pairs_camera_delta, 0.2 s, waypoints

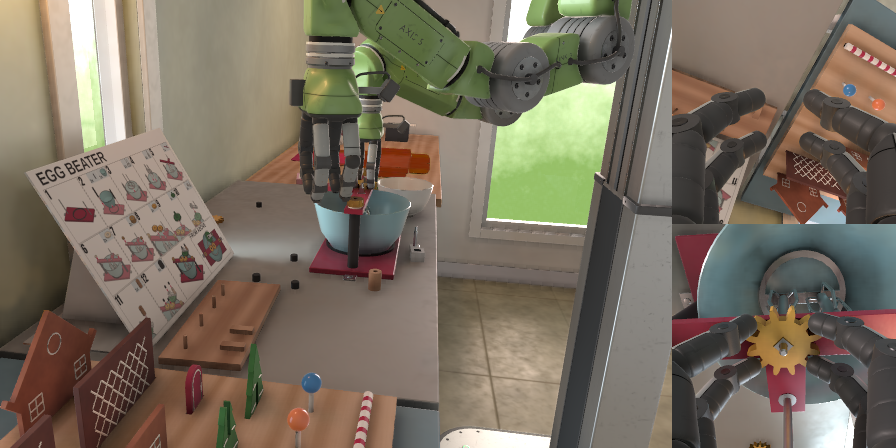R 63 -97 1273, -3 95 31, -19 30 -94, 36, tips 18 -26 146, 18 25 146, -18 25 146, -18 -26 146. L -12 -48 747, -3 95 30, 26 30 -92, 27, tips 19 21 147, 18 -21 147, -18 -21 147, -18 21 147. Base. Camera 1269, 3 -95 -31

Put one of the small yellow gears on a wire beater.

R: position x=+0 y=+0 z=+0 rotation rx=+0.0 ry=+0.0 rz=+0.1 grip=-1 thumb thumb_x=+0 thumb_y=-1 thumb_z=+0 index index_x=+0 index_y=+1 index_z=+0 middle middle_x=+0 middle_y=+1 middle_z=+0 ring ring_x=+0 ring_y=-1 ring_z=+0 | L: position x=+0 y=+0 z=+0 rotation rx=+0.0 ry=+0.3 rz=+0.1 grip=+1 thumb thumb_x=+0 thumb_y=+0 thumb_z=+0 middle middle_x=+0 middle_y=-1 middle_z=+0 ring ring_x=+0 ring_y=+0 ring_z=+0 | base forward=+0 left=+0 turn_left=+0.0
